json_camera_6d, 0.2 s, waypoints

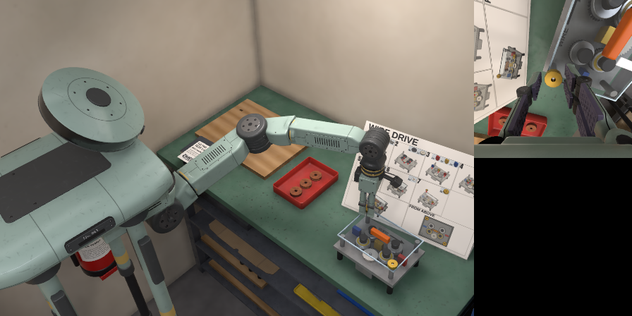R 399 144 1587, 10 74 66, -46 63 -63, 36. Camera 1335, -10 -74 -66
{"arm": {"position": [0.399, 0.144, 1.587], "rotation": [0.882, 0.237, -0.406, -0.459, 0.625, -0.631], "gripper": 0.036}}

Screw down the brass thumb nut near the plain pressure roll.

{"arm": {"position": [0.399, 0.144, 1.587], "rotation": [0.994, -0.085, -0.062, 0.009, 0.663, -0.748], "gripper": 0.036}}
